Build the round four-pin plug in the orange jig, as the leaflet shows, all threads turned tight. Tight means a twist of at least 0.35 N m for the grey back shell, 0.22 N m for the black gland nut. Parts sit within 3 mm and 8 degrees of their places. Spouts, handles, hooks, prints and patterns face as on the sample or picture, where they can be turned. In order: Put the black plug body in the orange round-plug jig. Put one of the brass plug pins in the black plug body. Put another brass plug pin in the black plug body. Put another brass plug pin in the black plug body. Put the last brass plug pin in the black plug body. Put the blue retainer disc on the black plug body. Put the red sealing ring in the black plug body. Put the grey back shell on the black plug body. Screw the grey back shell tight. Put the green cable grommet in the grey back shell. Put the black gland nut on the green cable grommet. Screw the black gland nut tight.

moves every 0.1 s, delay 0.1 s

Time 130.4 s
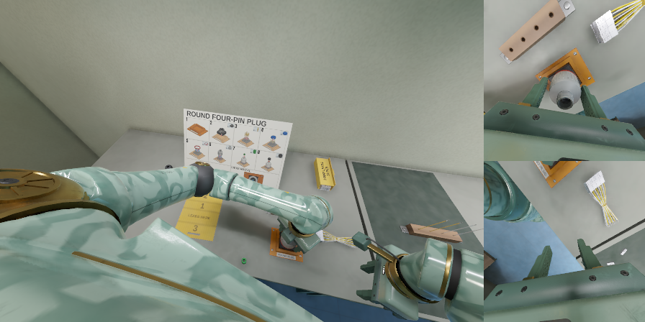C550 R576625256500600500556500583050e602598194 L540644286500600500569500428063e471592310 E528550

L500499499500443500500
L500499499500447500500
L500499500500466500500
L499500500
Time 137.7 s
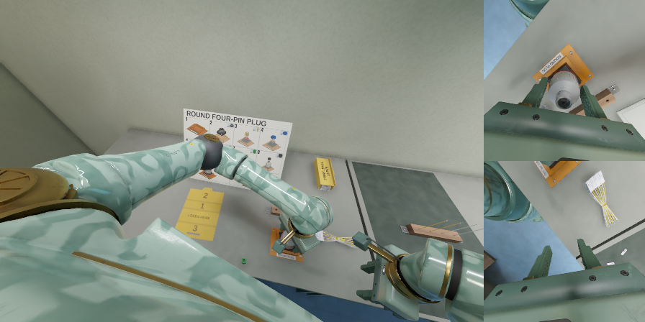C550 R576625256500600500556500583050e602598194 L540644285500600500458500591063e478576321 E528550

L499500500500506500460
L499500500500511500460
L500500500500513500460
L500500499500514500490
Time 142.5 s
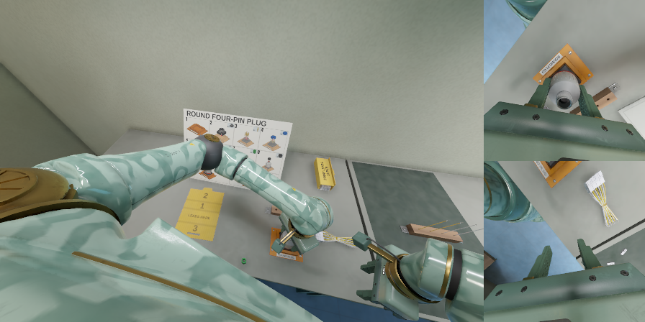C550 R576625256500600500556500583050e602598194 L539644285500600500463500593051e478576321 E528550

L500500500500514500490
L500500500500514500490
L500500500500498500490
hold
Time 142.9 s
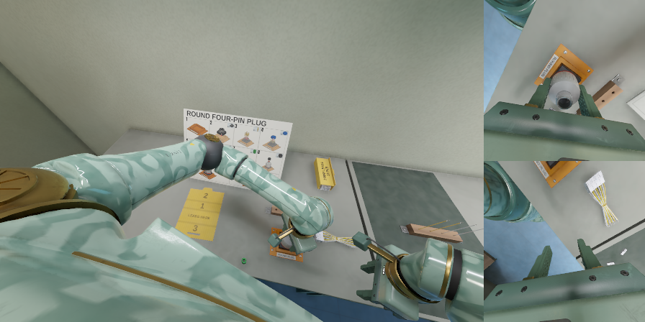C550 R576625256500600500556500583050e602598194 L539644285500600500478500598050e478576321 E528550

hold
hold
hold
L500500500500498500512
hold
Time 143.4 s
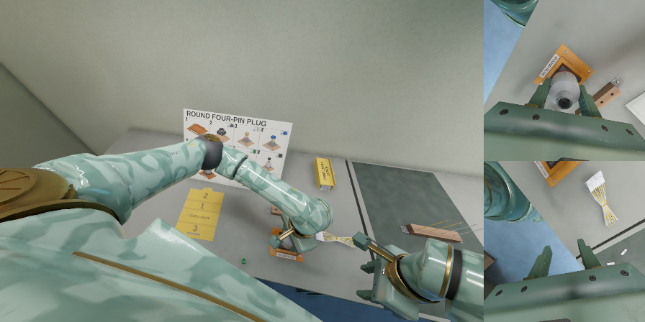C550 R576625256500600500556500583050e602598194 L539644285500600500474500597053e478576321 E528550

hold
hold
L500498499
L500492500
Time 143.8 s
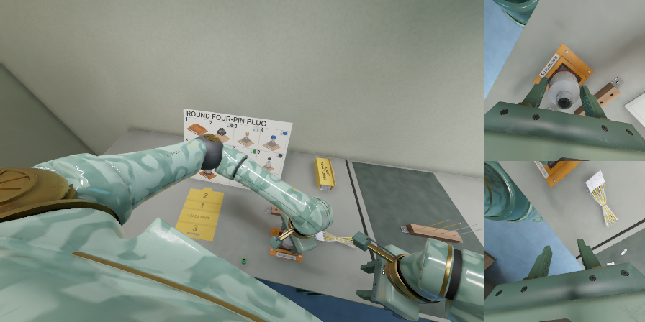C550 R576625256500600500556500583050e602598194 L539644285500600500473500596062e478576321 E528550

L500484500
L499476500
L499470500
L500468500
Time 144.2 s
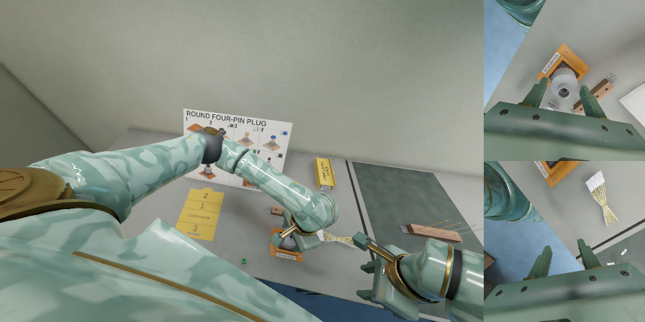C550 R576625256500600500556500583050e602598194 L539636285500600500472500596062e478572323 E528550

L500471499
L500478499
L500486500
L500493500
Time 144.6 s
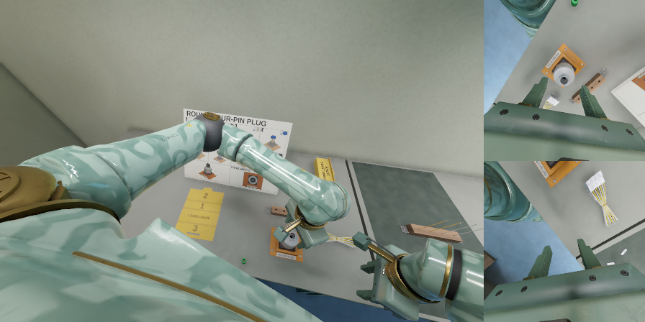C550 R576625256500600500556500583050e602598194 L539625285500600501472500596062e480564326 E528550

L500498499499500500500
hold
L499500500
B499500500
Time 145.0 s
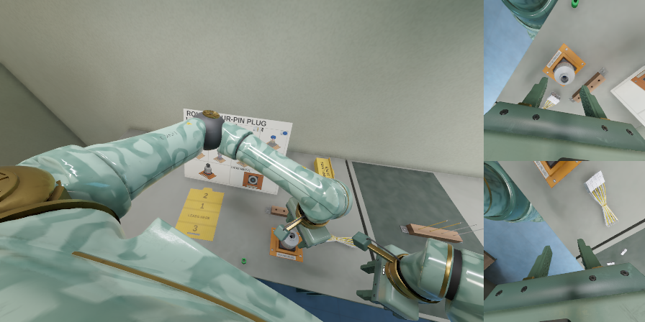C550 R576625256500600500556500583050e602598194 L539624285500600500472500596062e480563326 E528550

B492503495
B479509487
B466516479
B457520473
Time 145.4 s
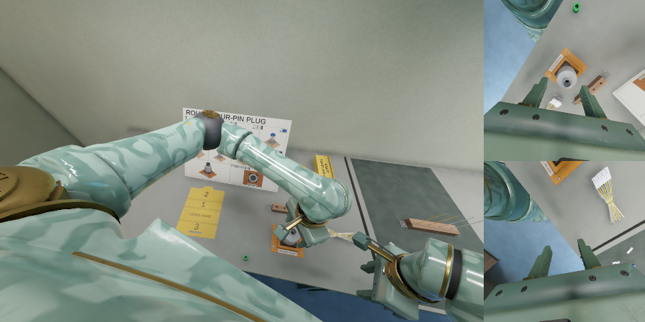C551 R576625255500600500556500583050e603598196 L539624285500600499472501596062e479562326 E528550

B454522471
B457520472
L501500501 B465516478
B477510486
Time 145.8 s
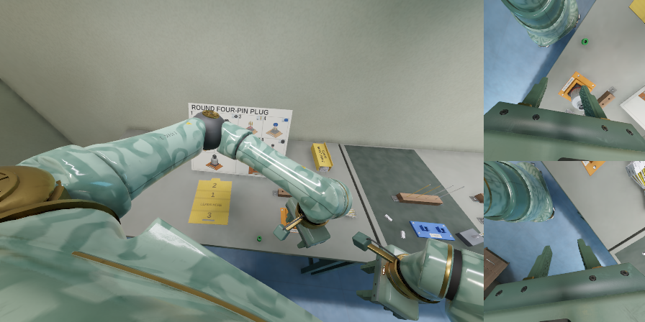C550 R576624256500600500556500583050e604598197 L539624285500600500473500596062e481563328 E528550

hold
hold
hold
hold
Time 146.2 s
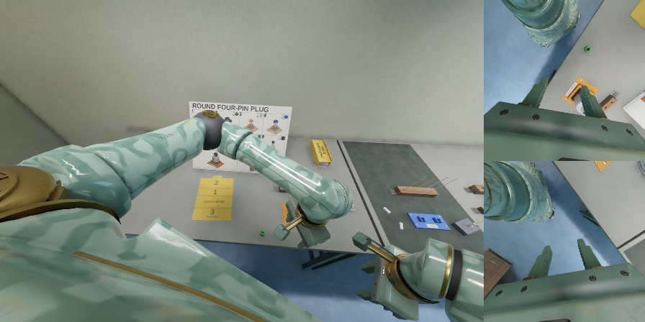C550 R576625256500600500556500583050e601598194 L539624285500600500472500596062e479563326 E528550

hold
hold
hold
L493501504500496500486
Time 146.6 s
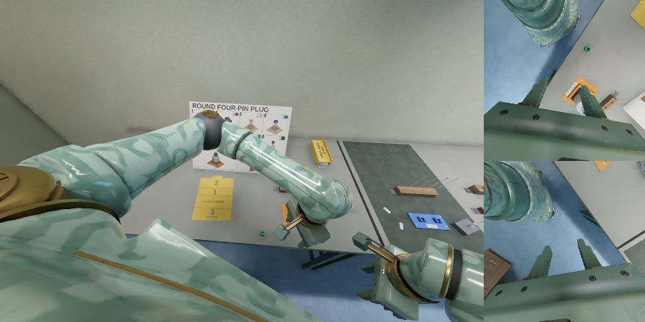C550 R576625256500600500556500583050e602598195 L539624285500600500472500596062e480563326 E528550

R498500500500500500482 L484501508500492500500
R491502504 L474502513500488500500
R484505510 L468504517500485500500
R474510517 L464505520500482500500
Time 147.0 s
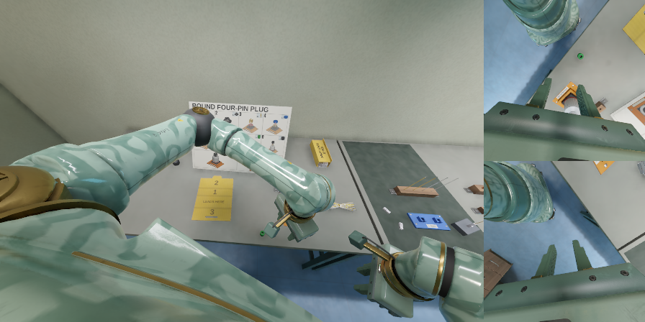C550 R574625257500600500556500583032e601599196 L532625289500600500460500592048e474562329 E528550

R466513522500501500500 L463504520500481501500
R461514524 L462504520500481501500
R459514525 L462505521500482500500
R458515526 L463505521500482500500
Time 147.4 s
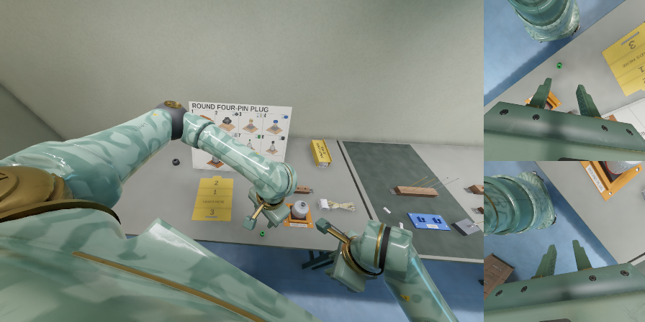C550 R560631266500600500557500582032e594604207 L516627298500600499436501577048e456561334 E528550

R458515527501501500500e465512528 L463504521500481501500
R458515527e462511525 L463504522500481501500
R458515526e458509522 L463505523501481501500
R458516526500501501500e454508519 L464505523501481501500
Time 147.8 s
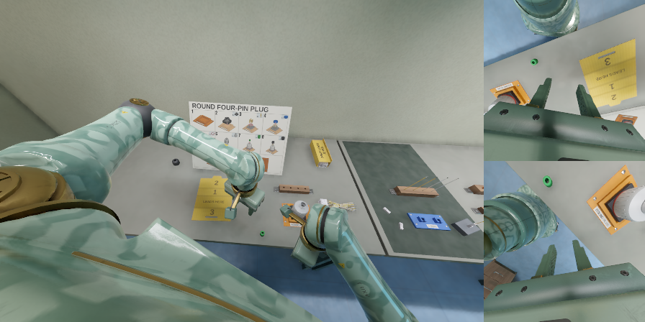C550 R542638278501600500558500582032e580609220 L500629308500600500418501557048e436560334 E528550

R458516526e452506516 L465504523500482500500
R462514524501501500500 L465504523500482500500
R467512520 L466504523500482500500
R476509515 L470504521500484501500
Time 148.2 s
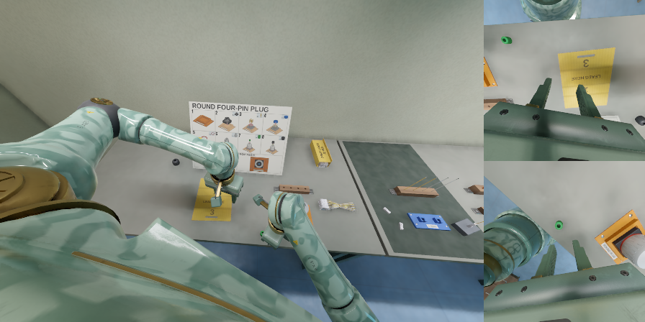C550 R525645288501600499558500581032e561611228 L485631317500600500405500532048e418557330 E528550

R485506510 L476503517500487501500
R493503504 L484502512500490500500
L490501508501494500500
L495500504
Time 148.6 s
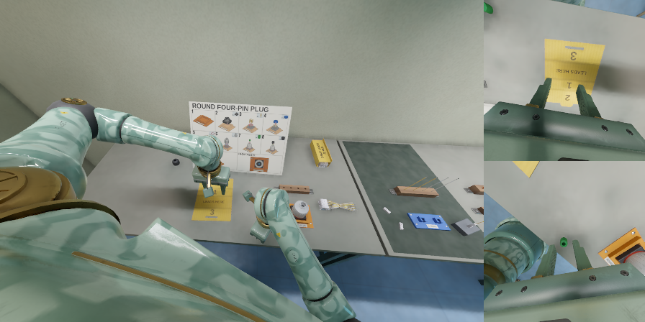C550 R520647292501600500559500581032e551610230 L476632324500600500401501515048e408554325 E528550

R500500500 L498500501
L500500500500500500500
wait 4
L501499499
hold
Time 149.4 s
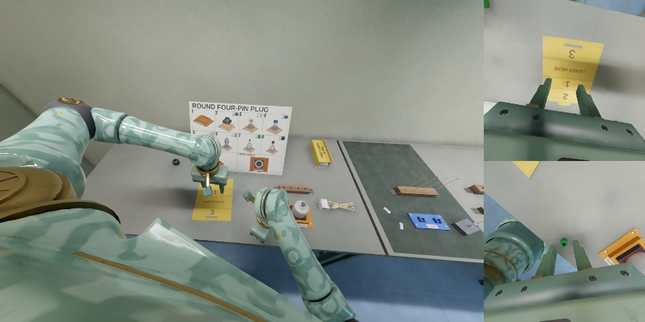C550 R520647292500600500559500581032e551610230 L475633325500600500401500514048e406554324 E528550

hold
L500500500
hold
Re506499503
Re511498505
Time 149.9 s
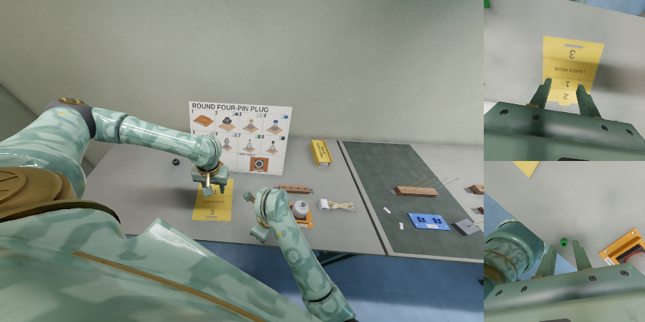C550 R520647292500600500559500581032e551610230 L475633325500600500401500514048e407554325 E528550

Re514497507
R500503499
R500508498500501501500
R500511499
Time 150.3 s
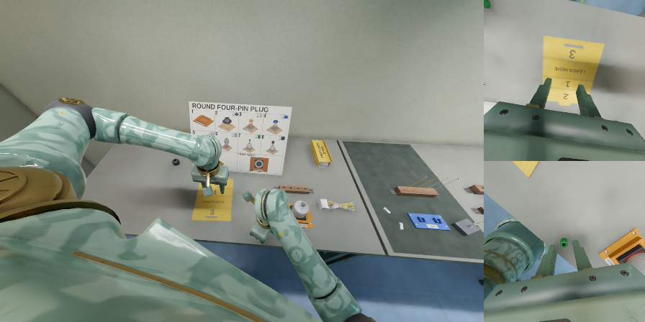C550 R520649292500600500559500581032e554610231 L475633325500600500401500514048e407554324 E528550

R500509499e497502496
R500505500 L496501503500497500500
R500503500500500500468 L489502508500494500500
L480503515500489500500
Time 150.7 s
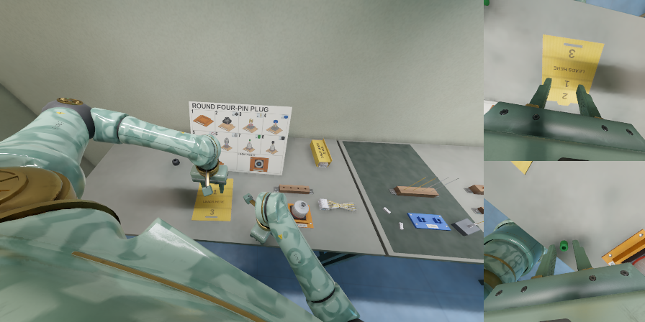C550 R520651292500600500559500581029e553610230 L474633326500600500401500511048e406554324 E528550

L473505520500485500500
L469506523500483500500
R500499500 L467507524500482500500
R502492500 L467507524500482501500
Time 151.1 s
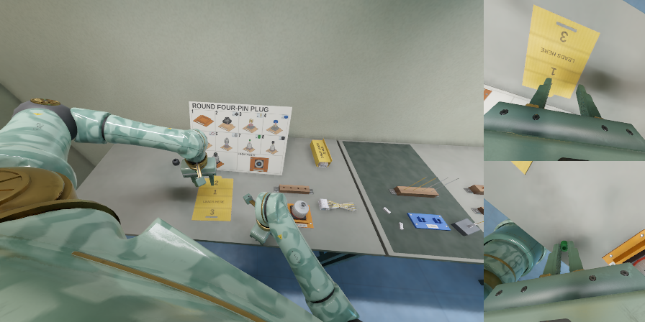C550 R520652292500600500559500581014e553611229 L461636336500600500401500486048e397551318 E528550

R504482501 L469506524500481501500
R512472506 L471506524501481500500
R522466512 L472506523501482500500
R531465517499499500500e537481528 L473505522500482500500
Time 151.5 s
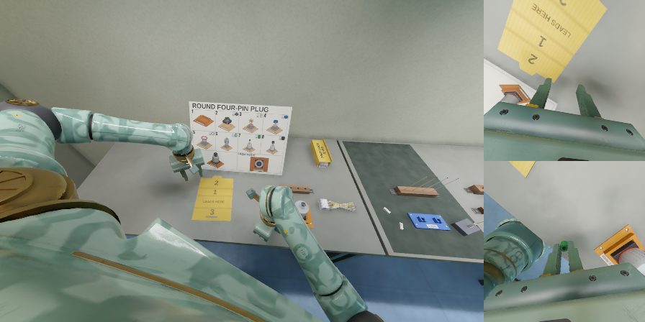C550 R523643294500600501559500581014e558609233 L450638345500600500407500462048e393550315 E528550

R538468519 L474505521500481500500
R542471522 L475505522500482501500
R543474523 L474505523500483501500
R543480523 L471507528501484500500
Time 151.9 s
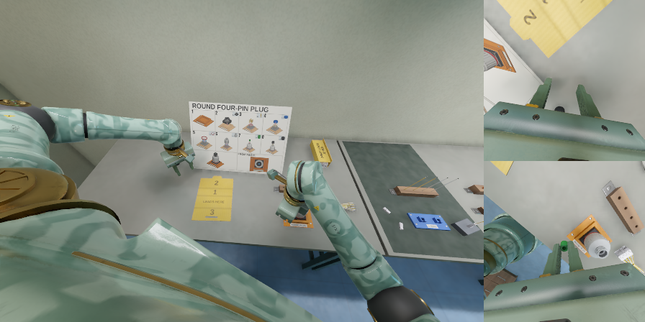C550 R539630302499600500559500581014e572601243 L439641355500600499421499439048e392549314 E528550

R541488521 L466508533501484500500
R530498516501499499500 L468508535500485500500
R518507509501499499500 L473507533500486500500
R507508503 L481505525501488501500
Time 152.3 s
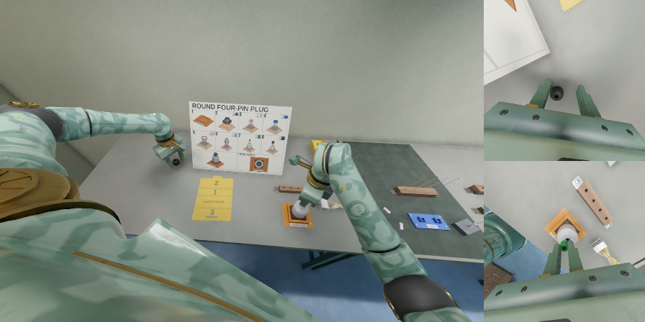C550 R554626310500600500558500582014e579596247 L425644369501600499437500422048e393551315 E528550

Re501500499 L488502516501491501500
L494500508
R500500499 L499500503
hold
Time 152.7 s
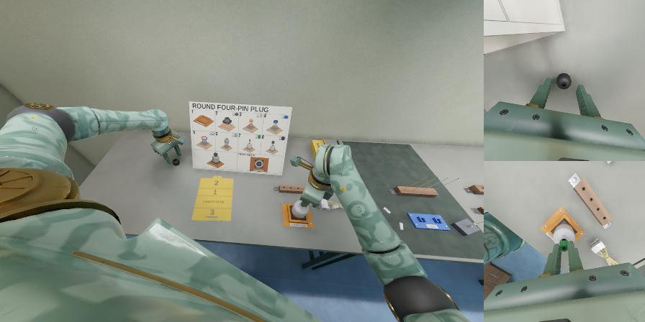C550 R555628310500600500558500582014e579596247 L421645375500600500446500416048e397553317 E528550

R500500500
hold
R500502500 L500499500500499500500
R500505499
R500508499
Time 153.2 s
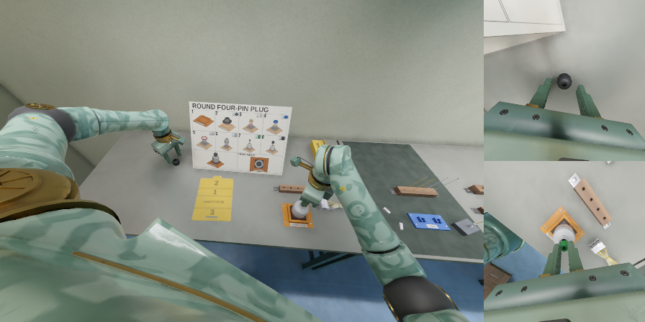C550 R555628311500600500558500582014e579596247 L421645375500600500446500416048e397553318 E528550

R500508499
R500508500
R500509500
R500508500
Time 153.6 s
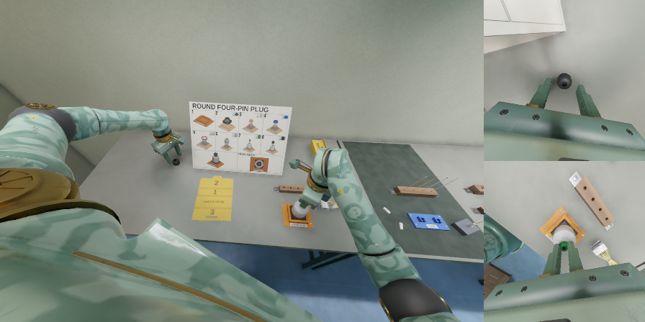C550 R555631311500600500558500582014e577598246 L421645375500600500446500416048e397553318 E528550

L500500500
hold
hold
R501503500 L499508501
R501501500500500500514 L498517501
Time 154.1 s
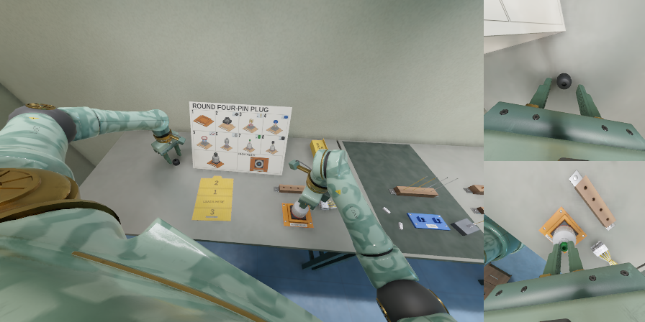C550 R555632311500600500558500582014e577598245 L421645375500600500446500416048e397553318 E528550

R500500500 L498519501
L500515500
L500508499
hold
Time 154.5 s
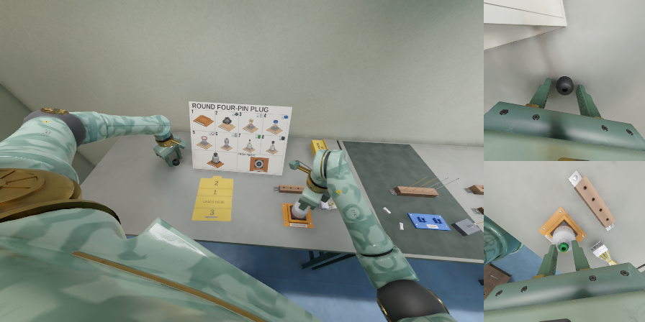C550 R555632310500600500558500581028e577598245 L420652375500600500446500416048e400557319 E528550

R500500499
hold
hold
hold
R503490499 L500500500500500500460
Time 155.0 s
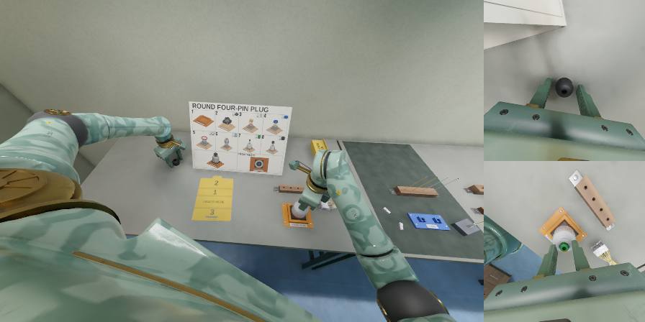C550 R555632310500600500558500582028e577599245 L420653375500600500446500416048e400557319 E528550

R508482499 L500500500500500500460
R524482497 L500499500500500500469
R539488494 L500498499
R550493493e531492488 L501490498501498500500
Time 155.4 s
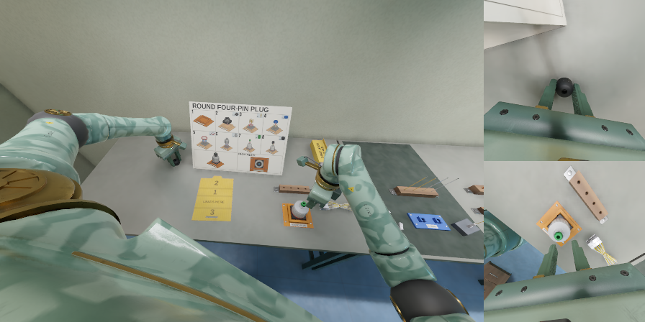C550 R562626309500600500558500582028e582596245 L420653375500600500446500416031e400557319 E528550

R553496492 L502482495501495500500
R554498492 L506481484500489500500
R552500492e515498486 L512484472499485500500
R549501493e509500489 L524487465499483500500
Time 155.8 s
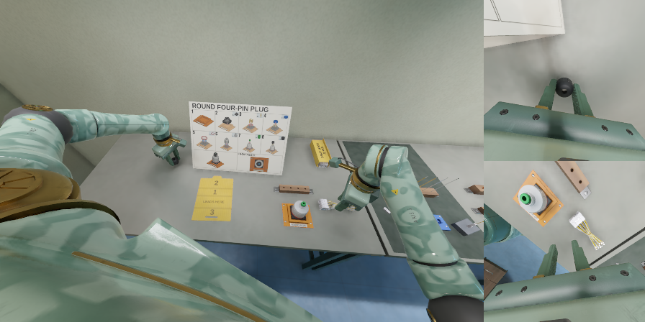C550 R587624306499600500558500582028e595593238 L423646369500600501459500409031e394552315 E528550

R544501493e508499492 L535490462499484500500
R533500495e507498495 L543491464500487500500
R521500497 L546491468500489499500
R510500499 L547492472499490499500e510501510
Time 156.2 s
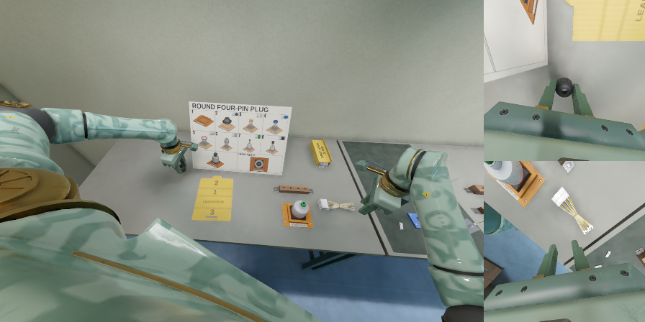C550 R601625304499600500558500582028e597593235 L437642356499600501476501403031e391549313 E528550

R503500499 L545492476499489500500
L537493482499486500500
L528495486500482500500
L524496488500481500500
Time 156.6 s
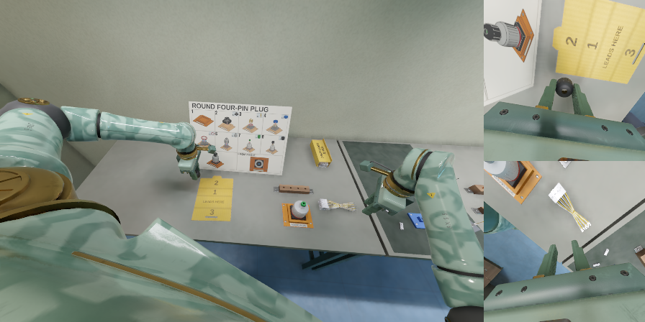C550 R602624304500600500558500582028e598592235 L454639347500600500495500400031e396550318 E528550

L524496489500481500500
L525495489500480499500
L526495489500480499500
L527495488500481500500
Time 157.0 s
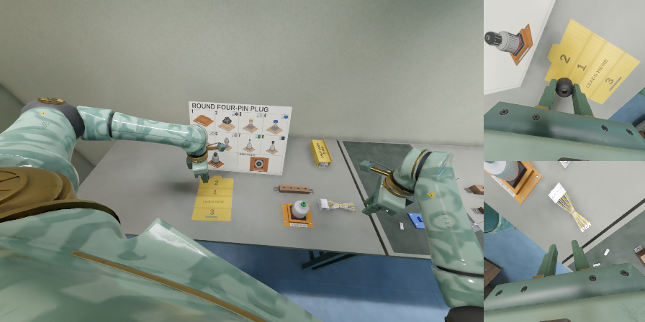C550 R602624304500600500558500582028e598592235 L465637342500600500524500403031e401552321 E528550

L527495489500481500500
L529495488500480500500
L529495488499480500500
L530495488500480500500
